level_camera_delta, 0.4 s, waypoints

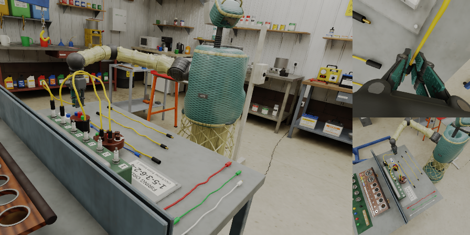R -504 408 1195, 1 100 0, -87 0 49, 13. Base. Camera 467, 4 34 94, 99 -11 0

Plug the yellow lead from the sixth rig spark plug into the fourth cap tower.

R539455471482504511487 B500500500
